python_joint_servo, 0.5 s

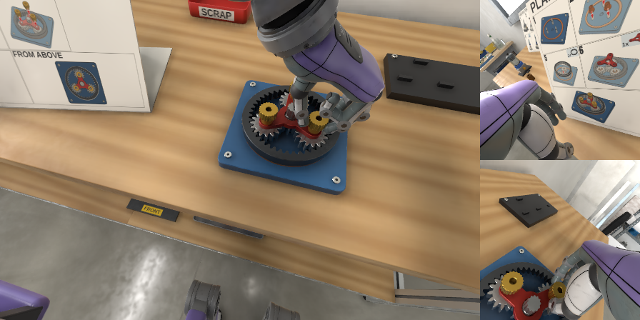R joints 159 7 -111 110 113 -102 172, 412 -35 67, 0 0 -100, 16 -99 0, 19, tips 15 28 124, 24 62 125, 6 63 126, -10 42 56. L joints 133 120 -72 129 68 -96 62, 292 538 112, 0 0 -100, -50 -86 0, 36, tips 15 -21 124, 24 -72 125, 6 -72 125, -10 -40 66. Torso joints 278. Base. Head 15 60. Camera 189 17 302, 48 13 -86, 26 -96 0
right.servo_j([2.778, 0.114, -1.940, 1.920, 1.974, -1.786, 3.002])
right.gripper.move(0.019)
right.move_thumb(0.015, 0.028, 0.124)
right.move_index(0.024, 0.062, 0.125)
right.move_middle(0.006, 0.063, 0.126)
right.move_ring(-0.010, 0.042, 0.056)
left.servo_j([2.326, 2.094, -1.260, 2.248, 1.186, -1.676, 1.077])
left.gripper.move(0.036)
left.move_thumb(0.015, -0.021, 0.124)
left.move_index(0.024, -0.072, 0.125)
left.move_middle(0.006, -0.072, 0.125)
left.move_ring(-0.010, -0.040, 0.066)
torso.move(0.278)
base.move(0.000, 0.000, 0.000)
head.move(0.267, 1.043)

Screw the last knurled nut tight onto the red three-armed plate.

right.servo_j([2.805, 0.171, -1.905, 2.078, 1.787, -1.729, 2.756])
right.gripper.move(0.025)
right.move_thumb(0.014, 0.025, 0.124)
right.move_index(0.025, 0.066, 0.126)
right.move_middle(0.006, 0.066, 0.126)
left.servo_j([2.327, 2.094, -1.257, 2.246, 1.188, -1.677, 1.074])
left.move_index(0.024, -0.073, 0.125)
